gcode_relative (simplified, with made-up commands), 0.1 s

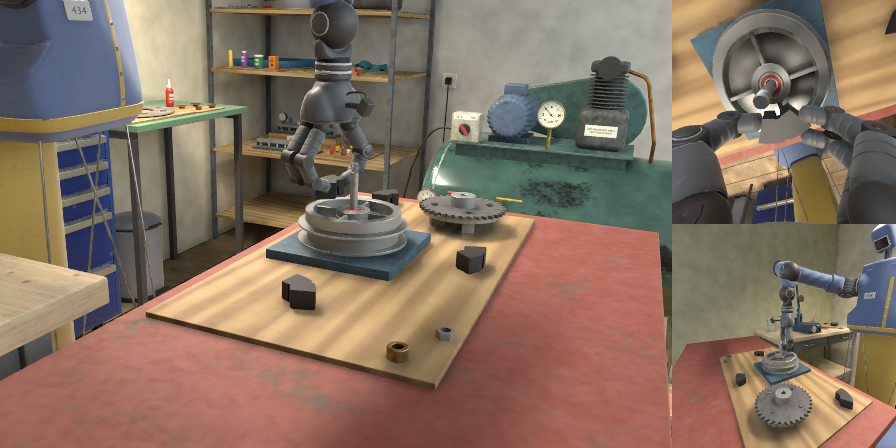R 752 -229 115, 0 -1 -100, -54 -84 0, 43, tips 0 -36 160, 15 27 159, -15 32 159. Camera 1045 -1259 374, -25 92 -29, 96 27 3

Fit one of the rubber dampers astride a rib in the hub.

G91 G1 X0.8 Y-0.4 Z-2.6 A0.0 B0.0 C0.0 S28.6
